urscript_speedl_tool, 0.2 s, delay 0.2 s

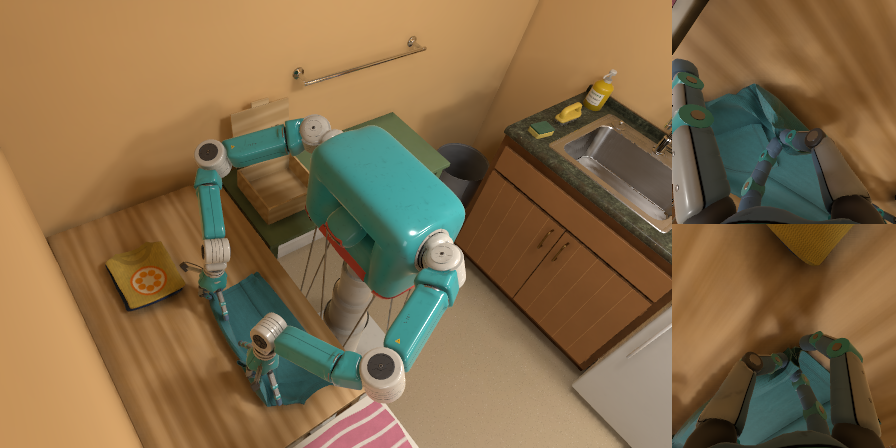R -195 1334 806, -10 99 -8, 81 12 57, 1, tips 0 -4 121, 31 0 123, 0 11 123, -97 0 107. L -25 1280 545, -8 99 -7, -80 -11 -59, 0, tips 0 3 121, 97 0 108, 0 -10 122, -97 0 107. Base. Camera 1374, 11 76 65, 99 -14 0

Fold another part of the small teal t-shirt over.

speedl(in_tool([0.000, 0.022, -0.006, 0.15, -0.04, 0.00]), a=5) # right
rq_move(255) # right
set_thumb([0.000, 0.000, 0.000]) # right
set_index([0.000, 0.000, 0.000]) # right
set_middle([0.000, 0.000, 0.000]) # right
set_ring([0.000, 0.000, 0.000]) # right
speedl(in_tool([0.000, -0.079, -0.020, -0.12, -0.01, 0.00]), a=5) # left
rq_move(255) # left
set_thumb([0.000, 0.000, 0.000]) # left
set_index([0.000, 0.000, 0.000]) # left
set_middle([0.000, 0.000, 0.000]) # left
set_ring([0.000, 0.000, 0.000]) # left
set_base([0.000, 0.000, 0.00])
